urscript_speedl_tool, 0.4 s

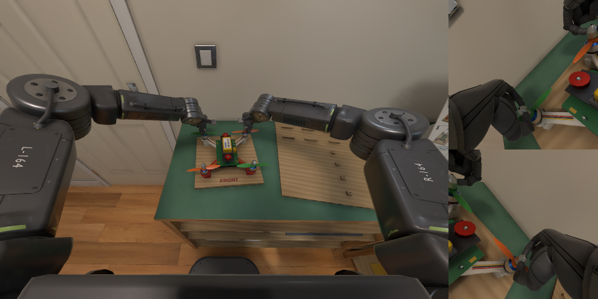R 101 470 515, 0 100 -1, -22 1 98, 4, tips 14 27 90, 15 51 92, 6 36 56, -8 34 50, -18 34 46. L -93 472 501, -1 100 -1, -9 -1 -100, 5, tips 15 -26 90, 15 -51 91, 6 -36 57, -8 -34 51, -17 -33 46. Base. Head 0 50. Camera 564, 0 77 64, 100 0 0

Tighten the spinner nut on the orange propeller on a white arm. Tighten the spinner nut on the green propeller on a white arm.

speedl(in_tool([-0.001, -0.001, -0.003, 0.00, 0.01, 0.88]), a=5) # right
rq_move(248) # right
set_thumb([-0.005, -0.026, 0.013]) # right
set_index([-0.005, 0.031, 0.015]) # right
set_middle([0.000, 0.000, 0.004]) # right
set_ring([0.001, -0.001, 0.001]) # right
set_little([-0.001, 0.000, 0.003]) # right
speedl(in_tool([-0.001, -0.003, -0.001, 0.00, -0.01, 1.49]), a=5) # left
rq_move(255) # left
set_thumb([0.000, 0.000, 0.000]) # left
set_index([0.000, 0.000, 0.000]) # left
set_middle([0.000, 0.000, -0.007]) # left
set_ring([0.000, 0.000, -0.004]) # left
set_little([-0.001, -0.001, -0.005]) # left
set_base([0.000, 0.000, 0.000])
set_head([0.00, 0.00])
